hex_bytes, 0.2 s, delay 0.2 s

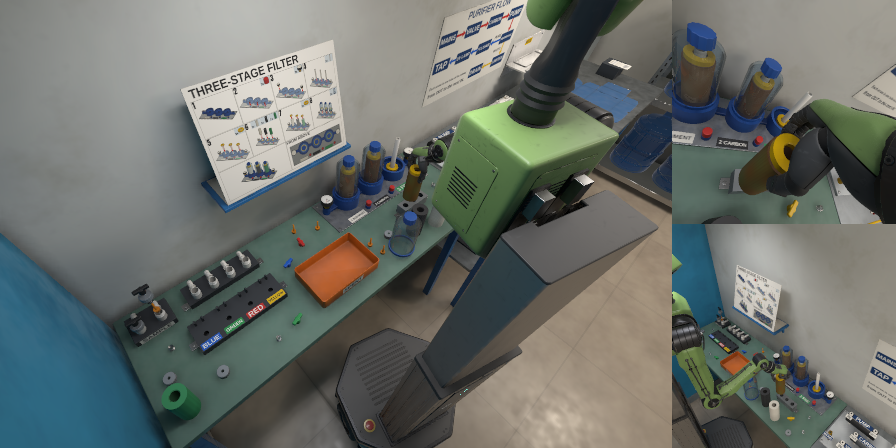R 313 805 914, 0 100 0, -26 0 97, 49, tips 15 14 124, 24 78 125, 6 78 125, -10 42 56. Base. Camera 1010, 3 77 64, 100 -3 0

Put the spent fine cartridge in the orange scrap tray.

800800800800800800A478008008008008008008008008008008008007D380083D
